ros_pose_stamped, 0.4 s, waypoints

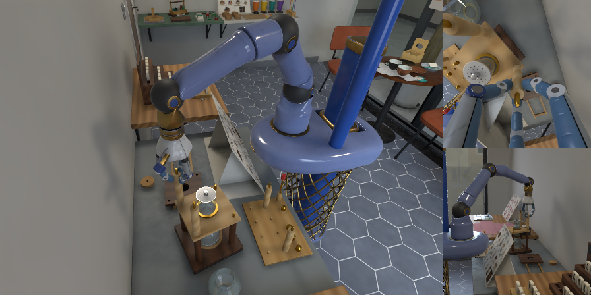R 534 277 293, 1 1 -100, 58 -81 0, 16, tips 0 -16 146, 15 9 146, -13 7 146. Base. Camera 522 784 815, -17 -75 -64, -98 20 2
pose: {position: {x: 0.5341, y: 0.2768, z: 0.2928}, orientation: {x: -0.952, y: -0.306, z: -0.006, w: 0.003}}
gripper: {position: 0.0161}
thumb: {thumb_x: 0.0000, thumb_y: -0.0163, thumb_z: 0.1455}
index: {index_x: 0.0147, index_y: 0.0085, index_z: 0.1458}
middle: {middle_x: -0.0129, middle_y: 0.0072, middle_z: 0.1459}
base: {forward: 0.0000, left: 0.0000, turn_left: 0.000}

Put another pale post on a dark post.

pose: {position: {x: 0.5343, y: 0.2771, z: 0.2820}, orientation: {x: -0.952, y: -0.306, z: -0.006, w: 0.003}}
gripper: {position: 0.0011}
thumb: {thumb_x: 0.0000, thumb_y: -0.0027, thumb_z: 0.1387}
index: {index_x: -0.0031, index_y: -0.0019, index_z: 0.1350}
middle: {middle_x: 0.0047, middle_y: -0.0020, middle_z: 0.1355}
